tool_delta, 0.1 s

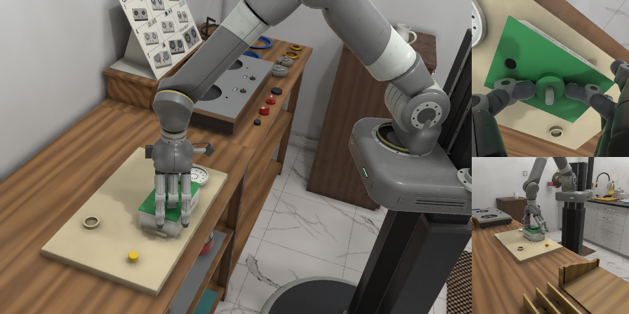R -74 803 942, 0 100 -2, 17 -2 -99, 38, tips 0 -32 156, 30 94 176, 0 29 159, -30 94 176. Camera 893, 7 57 82, 99 -12 0

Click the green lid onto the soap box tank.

R501500488499500502505t500496501i500502499m500504501r500502499
